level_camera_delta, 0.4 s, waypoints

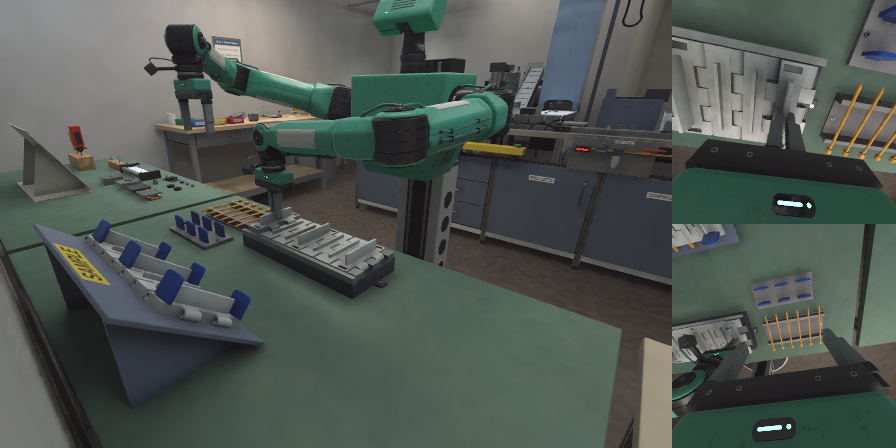R -373 102 944, 0 100 0, -75 0 66, 110. L -167 325 880, -1 100 0, -75 0 66, 5. Base. Camera 409, 0 38 93, 100 0 0

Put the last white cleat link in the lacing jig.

R500500500500500500500 L499512500500500500495 B500500500
